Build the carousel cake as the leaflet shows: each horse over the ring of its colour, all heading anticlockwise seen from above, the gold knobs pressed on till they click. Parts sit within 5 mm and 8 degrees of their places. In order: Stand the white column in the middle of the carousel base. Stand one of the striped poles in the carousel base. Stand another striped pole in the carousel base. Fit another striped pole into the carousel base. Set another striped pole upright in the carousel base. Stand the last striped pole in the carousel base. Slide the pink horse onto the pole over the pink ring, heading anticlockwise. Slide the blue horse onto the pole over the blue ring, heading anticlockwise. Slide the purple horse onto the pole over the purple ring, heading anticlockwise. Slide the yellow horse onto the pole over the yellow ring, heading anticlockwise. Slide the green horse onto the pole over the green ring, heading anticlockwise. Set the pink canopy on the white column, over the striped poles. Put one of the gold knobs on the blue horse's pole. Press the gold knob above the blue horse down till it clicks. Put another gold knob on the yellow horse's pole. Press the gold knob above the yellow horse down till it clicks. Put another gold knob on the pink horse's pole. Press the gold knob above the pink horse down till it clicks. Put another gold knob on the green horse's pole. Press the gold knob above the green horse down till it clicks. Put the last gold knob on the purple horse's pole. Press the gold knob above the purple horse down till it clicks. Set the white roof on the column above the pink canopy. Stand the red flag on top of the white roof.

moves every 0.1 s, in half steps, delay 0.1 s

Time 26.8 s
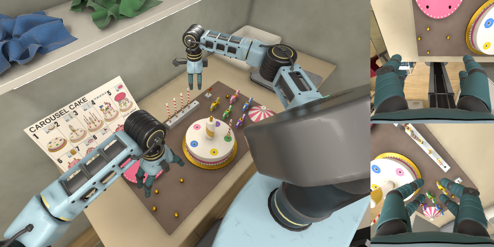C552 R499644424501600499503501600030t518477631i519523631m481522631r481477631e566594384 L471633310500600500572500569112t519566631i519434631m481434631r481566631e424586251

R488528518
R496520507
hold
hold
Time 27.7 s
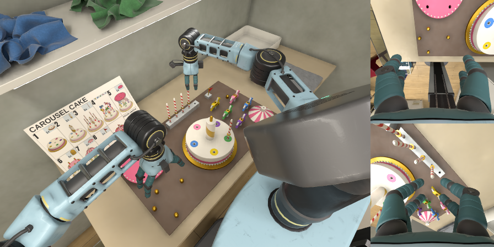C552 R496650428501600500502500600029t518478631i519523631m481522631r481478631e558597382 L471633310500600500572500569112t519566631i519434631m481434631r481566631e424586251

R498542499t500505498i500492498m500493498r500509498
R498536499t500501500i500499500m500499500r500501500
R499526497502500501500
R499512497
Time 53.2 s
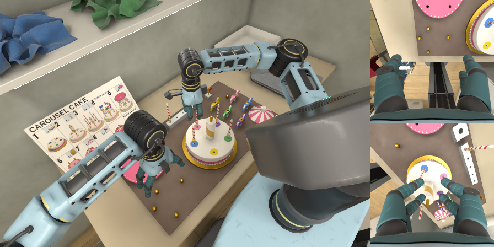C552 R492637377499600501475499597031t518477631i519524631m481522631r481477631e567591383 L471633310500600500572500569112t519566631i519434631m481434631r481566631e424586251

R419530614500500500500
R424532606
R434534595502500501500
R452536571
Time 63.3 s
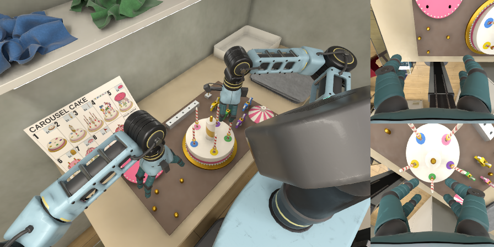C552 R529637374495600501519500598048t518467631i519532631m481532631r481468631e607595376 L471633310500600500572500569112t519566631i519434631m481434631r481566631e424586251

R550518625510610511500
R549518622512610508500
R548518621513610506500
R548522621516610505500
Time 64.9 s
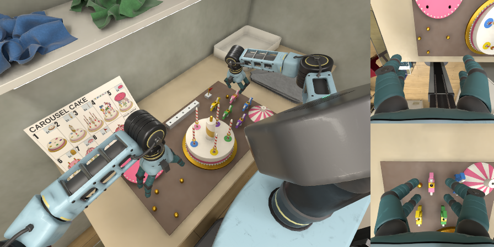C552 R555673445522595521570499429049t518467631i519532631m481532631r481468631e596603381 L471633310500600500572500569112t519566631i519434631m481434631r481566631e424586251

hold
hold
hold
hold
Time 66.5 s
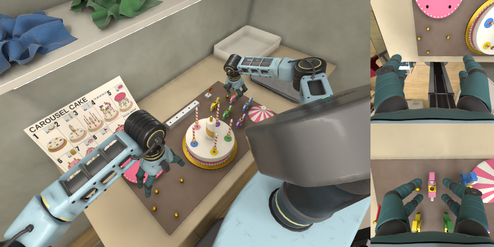C552 R555683445522595522570500429036t518474631i519527631m481527631r481473631e594606381 L471633310500600500572500569112t519566631i519434631m481434631r481566631e424586251

R500516496t500505500i500495500m500495500r500506500
Rt500505500i500495500m500495500r500506500
Rt500505500i500495500m500495500r500506500
Rt500505500i500495500m500495500r500506500
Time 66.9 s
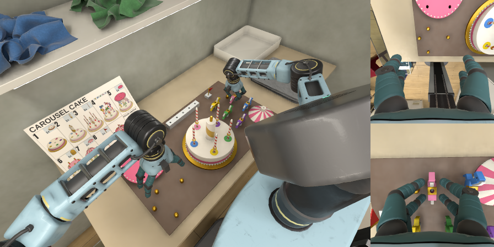C552 R555686445522595521569500428025t518480631i519521631m481521631r481480631e593607381 L471633310500600500572500569112t519566631i519434631m481434631r481566631e424586251

Rt500505500i500495500m500495500r500506500
Rt500505500i500495500m500495500r500506500
Rt500505500i500495500m500495500r500506500
Rt500505500i500495500m500500499r500501500
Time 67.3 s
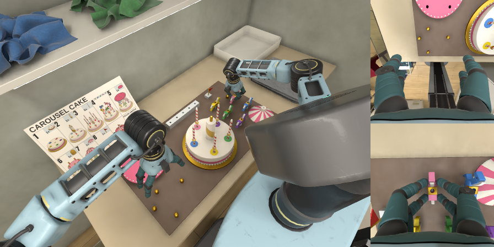C552 R555686445522595521569500428013t518486631i519515631m481517631r481485632e593607381 L471633310500600500572500569112t519566631i519434631m481434631r481566631e424586251

Rt500505500i500495500m500500499r500500499
Rt500501499i500499499m500497499r500504498
Rt500504498i500493497m500490497r500511496
R499498497t500508496i500487494m500484495r500517494
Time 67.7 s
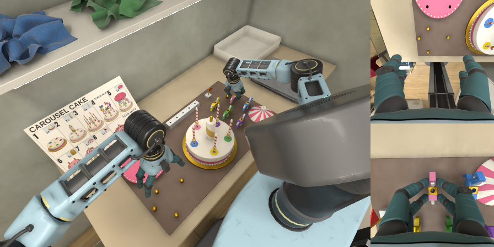C552 R555686445522595521569500428009t518488631i519514631m481517631r481485631e593607381 L471633310500600500572500569112t519566631i519434631m481434631r481566631e424586251

R499496497t500511495i500483492m500481493r500519492
R499494497i500484493m500482493
R499480497
R499464497500498500500
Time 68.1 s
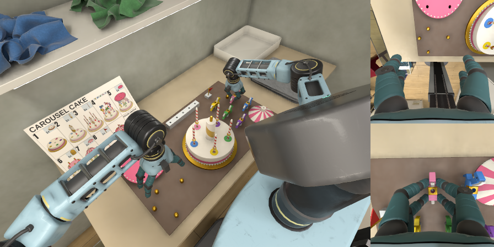C552 R555686445522595521569500428007t518489630i519512631m481516631r481487631e593607381 L471633310500600500572500569112t519566631i519434631m481434631r481566631e424586251

R491436487500480500500
R480414475500458500500
R462410456500430500500
R444418443500412500500
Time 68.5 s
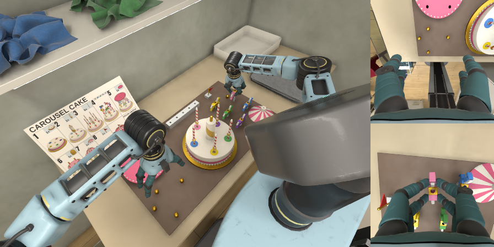C552 R551672442517595526583500444007t518489630i519512631m481516631r481487631e599603380 L471633310500600500572500569112t519566631i519434631m481434631r481566631e424586251

R434432433500400500500
R434442433500396500500
R436450437500394500500
R439454439500394500500
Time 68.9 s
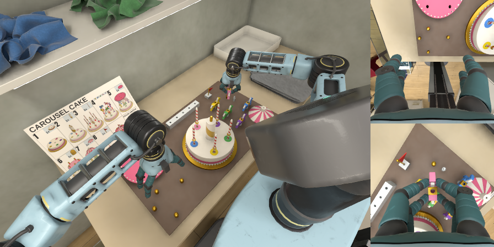C552 R541663433501595531600500495007t518489630i519512631m481516631r481487631e605601377 L471633310500600500572500569112t519566631i519434631m481434631r481566631e424586251

R441456440500394500500
R443456444500394500500e508488495 Le500500500
R443456444497394501500
R444456447497394501500
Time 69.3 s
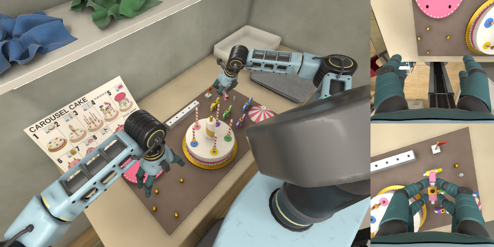C552 R530655423483595526583500555007t518489630i519512631m481516631r481487631e609600375 L471633310500600500572500569112t519566631i519434631m481434631r481566631e424586251

R442456446497394501500
R442456446499394502500
R439456444499394502500
R437454443499394502500
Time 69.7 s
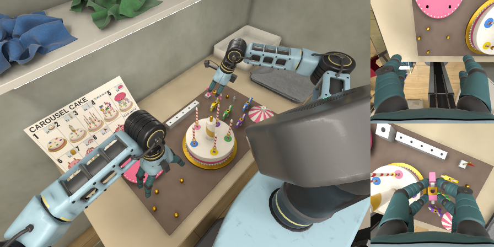C552 R520648413471595510534500594007t518489630i519512631m481516631r481487631e607598376 L471633310500600500572500569112t519566631i519434631m481434631r481566631e424586251

R434450440500394500500e442480524
R431448437500396500500
R425444432500398500500
R421444427499402502500
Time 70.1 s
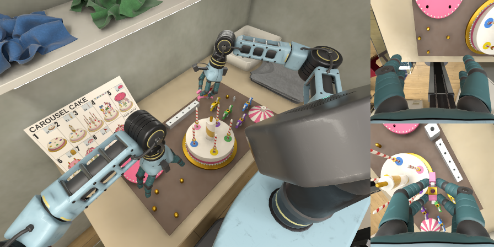C552 R507638401472595489463500593007t518489630i519512631m481516631r481487631e594595381 L471633310500600500572500569112t519566631i519434631m481434631r481566631e424586251

R426458431499422502500
R438478441499448502500
R459504460500472500500
R481524478
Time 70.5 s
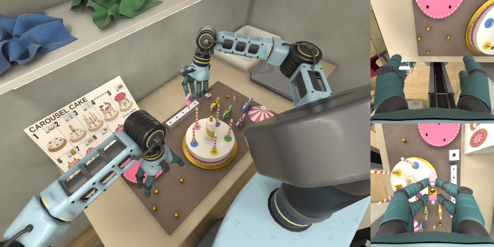C552 R496633391478595479433500574007t518489630i519512631m481516631r481487631e583593383 L471633310500600500572500569112t519566631i519434631m481434631r481566631e424586251

R495530490
R500524496
R501512498
hold
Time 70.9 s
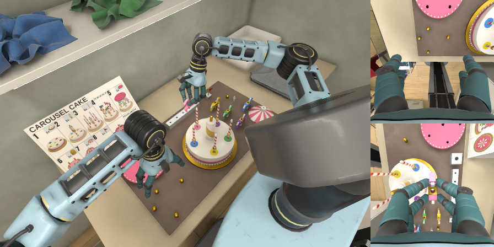C552 R495637390478595478430501572007t518489630i519512631m481516631r481487631e581594384 L471633310500600500572500569112t519566631i519434631m481434631r481566631e424586251

hold
R501500498
hold
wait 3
R512498493500502500500
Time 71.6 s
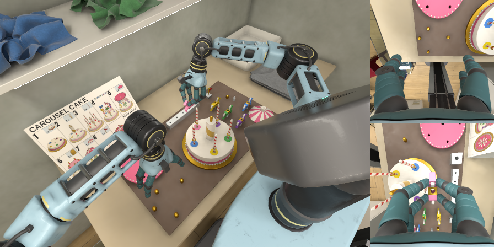C552 R495638390478595478430501572007t518489630i519512631m481516631r481487631e581595384 L471633310500600500572500569112t519566631i519434631m481434631r481566631e424586251

R524500489
R532502487
R534508488500502500500
R523514491500502500500
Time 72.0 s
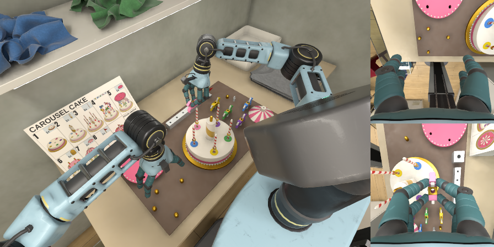C552 R498638389478595479431500572007t518489630i519512631m481516631r481487631e584595383 L471633310500600500572500569112t519566631i519434631m481434631r481566631e424586251

R512518493
R502520497
R501516498
R501510498
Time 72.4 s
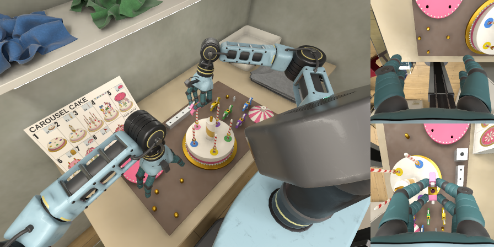C552 R501642388478595479432500573007t518489630i519512631m481516631r481487631e587596383 L471633310500600500572500569112t519566631i519434631m481434631r481566631e424586251

hold
R500500496
hold
hold
R499514497
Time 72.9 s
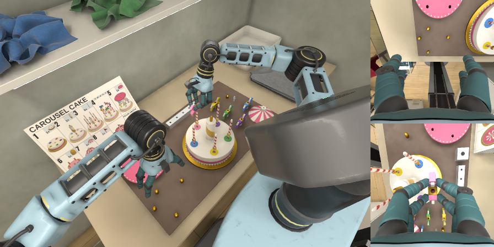C552 R501643388478595479432501573007t518489630i519512631m481516631r481487631e587597383 L471633310500600500572500569112t519566631i519434631m481434631r481566631e424586251

R501530498e500502500
R501550498
R501564498
R501572498
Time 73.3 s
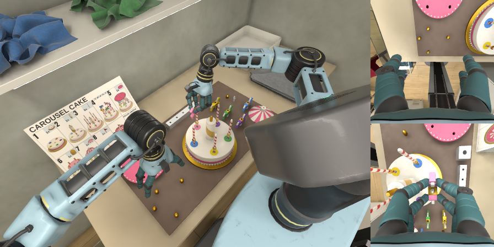C552 R501649388478595479432501573007t518489630i519512631m481516631r481487631e588597383 L471633310500600500572500569112t519566631i519434631m481434631r481566631e424586251

R499572497
R499562497t500509497i500484493
R500550496
R502534497
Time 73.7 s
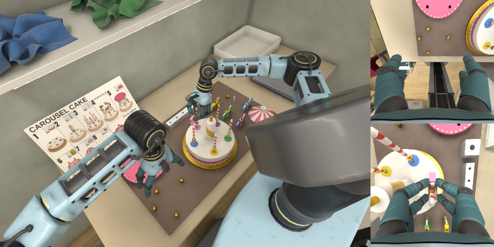C552 R500662388478595478432501573007t518489631i519512630m481516631r481487631e587602383 L471633310500600500572500569112t519566631i519434631m481434631r481566631e424586251

R501522498
R501510498
hold
hold
